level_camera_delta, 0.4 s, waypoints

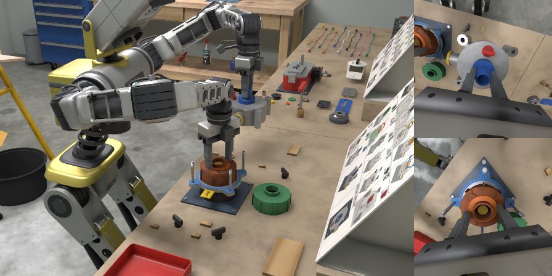R 31 615 1092, 0 100 0, 80 0 61, 60. L 123 496 1314, 0 100 0, 39 0 92, 31. Base. Camera 728, 0 45 89, 100 0 0

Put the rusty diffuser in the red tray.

R500500500500500500460 L500498500500500500490 B500500500
